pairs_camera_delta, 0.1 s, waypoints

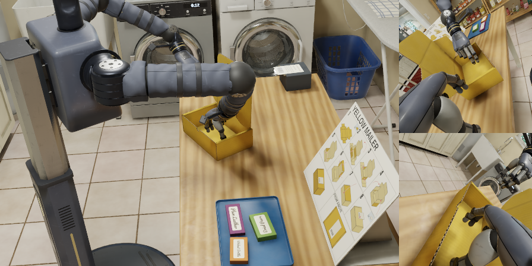R 62 5 1871, 14 75 65, -53 -50 69, 73, tips 15 3 125, 24 91 126, 6 91 125, -10 40 66, -22 39 59. L -42 -189 2039, 15 89 43, -55 -29 78, 73, tips 15 -3 124, 24 -90 125, 6 -91 125, -10 -40 66, -21 -39 60. Base. Camera 1084, -7 -84 -55

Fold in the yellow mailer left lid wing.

R: position x=+6 y=+33 z=+25 rotation rx=+0.0 ry=-0.3 rz=-0.7 grip=+1 thumb thumb_x=+0 thumb_y=+0 thumb_z=+0 index index_x=+0 index_y=+0 index_z=+0 middle middle_x=+0 middle_y=+0 middle_z=+0 ring ring_x=+0 ring_y=+0 ring_z=+0 little little_x=+0 little_y=+0 little_z=-1 | L: position x=+54 y=-43 z=+49 rotation rx=-2.6 ry=+1.0 rz=-1.2 grip=-1 thumb thumb_x=+0 thumb_y=+0 thumb_z=+0 index index_x=+0 index_y=+1 index_z=+0 middle middle_x=+0 middle_y=+1 middle_z=+0 ring ring_x=+0 ring_y=+0 ring_z=-1 little little_x=+0 little_y=+0 little_z=-2 | base forward=+0 left=+0 turn_left=+0.0
